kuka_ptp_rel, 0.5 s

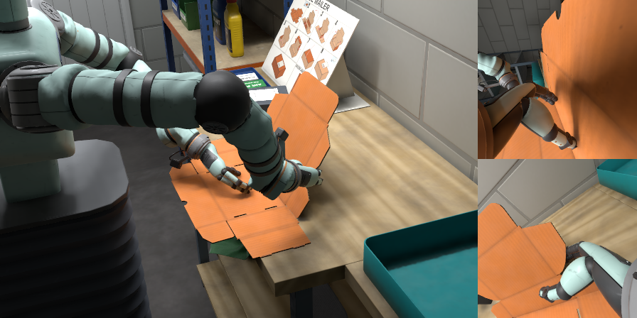R joints 88 54 -126 98 111 28 78, 526 -118 962, 12 95 -27, 85 -24 -47, 52, tips 12 8 104, 18 73 106, 3 72 106. L joints 45 40 -79 109 2 -41 21, 429 14 871, 75 -4 -66, 0 100 -6, 70, tips 8 2 104, 14 -81 105, 4 -81 105. Torso joints 327. Base. Camera 107 -1246 1659, 22 85 -49, 96 -29 -7

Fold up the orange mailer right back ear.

R: PTP_REL {A1 -11.36, A2 6.90, A3 5.46, A4 7.01, A5 -22.80, A6 17.21, A7 -18.83}
R: GRIP(48.4)
R: SET_index({index_x 0.0, index_y -1.1, index_z -0.5})
R: SET_middle({middle_x -0.4, middle_y -2.2, middle_z -0.4})
L: PTP_REL {A1 0.05, A2 0.01, A3 -0.01, A4 0.02, A5 0.06, A6 -0.03, A7 0.01}
L: GRIP(69.2)
L: SET_thumb({thumb_x 4.4, thumb_y -0.3, thumb_z -0.7})
L: SET_index({index_x 2.2, index_y 0.7, index_z -0.4})
